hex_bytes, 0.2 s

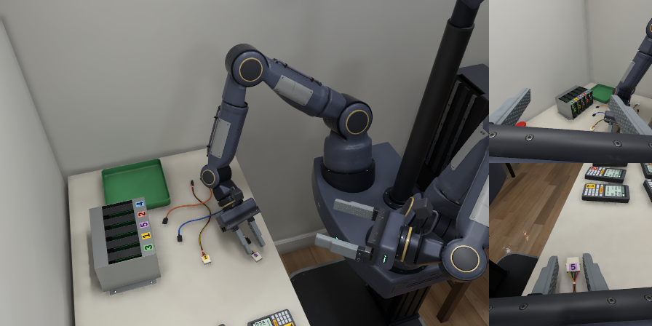R 31 1030 749, 48 57 -66, -81 0 -58, 33. L 163 663 536, -90 7 42, 43 23 87, 110. Camera 1845, 0 69 72, 100 0 0

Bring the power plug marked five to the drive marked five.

7B680E85C7F87EF7EEB22800800800800800800000
